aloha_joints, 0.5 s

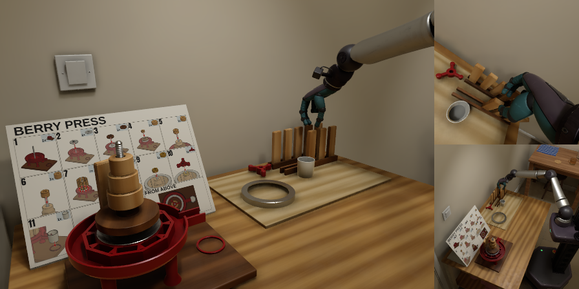R joints 65 66 51 59 -44 37 -6, 620 -433 167, 0 1 -100, 95 -31 0, 27, tips 15 26 124, 24 68 125, 7 68 125, -10 40 66, -21 39 60. Torso joints 694. Base. Camera 187 526 402, 64 -71 -29, -75 -66 -3
[1.139, 1.149, 0.890, 1.026, -0.761, 0.646, -0.097, 0.28, 0.015, 0.026, 0.124, 0.024, 0.068, 0.125, 0.007, 0.068, 0.125, -0.010, 0.040, 0.066, -0.021, 0.039, 0.060, 0.694, 0.000, 0.000, 0.000]

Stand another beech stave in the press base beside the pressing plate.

[1.131, 1.183, 0.853, 1.046, -0.777, 0.579, -0.086, 0.28, 0.015, 0.026, 0.124, 0.024, 0.068, 0.125, 0.007, 0.068, 0.125, -0.010, 0.040, 0.066, -0.021, 0.039, 0.059, 0.694, 0.000, 0.000, 0.000]
